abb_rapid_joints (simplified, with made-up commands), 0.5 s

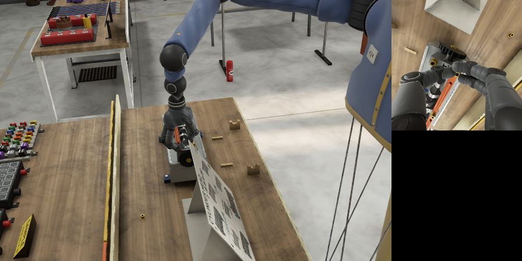R joints 97 42 -112 103 -72 0 130, 748 -260 175, 0 -1 -100, 94 34 0, 0, tips 0 -13 159, 15 0 155, -15 14 161. Torso joints 848. Base. Camera 873 1090 1081, -12 -84 -52, -98 17 -5
MoveAbsJ [96.7,42.0,-112.2,103.4,-72.1,0.1,130.4], v10, fine, tool0;
g_MoveTo 0.0;
Set_thumb [0.0,-13.4,159.5];
Set_index [15.2,-0.1,155.1];
Set_middle [-15.2,14.0,160.8];
Set_torso [848.1];
Set_base [0.0,0.0,0.0];

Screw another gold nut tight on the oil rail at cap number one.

MoveAbsJ [95.7,42.1,-111.1,102.8,-72.5,-0.2,143.8], v10, fine, tool0;
Set_thumb [0.0,3.7,148.3];
Set_index [15.2,-3.6,152.8];
Set_middle [-15.2,-4.8,149.8];
Set_torso [850.4];
